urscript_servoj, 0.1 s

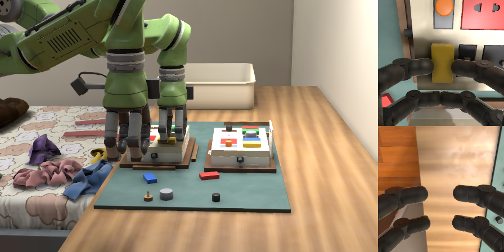R joints 25 -7 60 61 118 150 6, 472 -376 149, 0 0 -100, 4 100 0, 24, tips 18 -20 130, 18 20 130, -18 20 131, -18 -20 131. L joints -25 5 49 43 40 -119 -28, 515 -5 64, 0 0 -100, 6 100 0, 16, tips 19 17 130, 18 -15 132, -18 -6 128, -18 6 128. Torso joints 768. Base. Camera 610 -1187 430, -5 96 -27, 100 4 -2
servoj([0.4290, -0.1255, 1.0396, 1.0644, 2.0682, 2.6120, 0.1036]) # right
rq_move(207) # right
set_thumb([0.018, -0.020, 0.130]) # right
set_index([0.018, 0.020, 0.130]) # right
set_middle([-0.018, 0.020, 0.131]) # right
set_ring([-0.018, -0.020, 0.131]) # right
servoj([-0.4388, 0.0801, 0.8536, 0.7569, 0.7014, -2.0821, -0.4833]) # left
rq_move(223) # left
set_thumb([0.019, 0.017, 0.130]) # left
set_index([0.018, -0.015, 0.132]) # left
set_middle([-0.018, -0.006, 0.128]) # left
set_ring([-0.018, 0.006, 0.128]) # left
set_torso([0.768])
set_base([0.000, 0.000, 0.0000])

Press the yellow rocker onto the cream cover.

servoj([0.4279, -0.1195, 1.0354, 1.0607, 2.0691, 2.6103, 0.1059]) # right
servoj([-0.4374, 0.0954, 0.8216, 0.7488, 0.6830, -2.0479, -0.5034]) # left
rq_move(253) # left
set_thumb([0.019, 0.007, 0.124]) # left
set_index([0.019, 0.002, 0.122]) # left
set_middle([-0.018, 0.003, 0.122]) # left
set_ring([-0.018, -0.003, 0.122]) # left
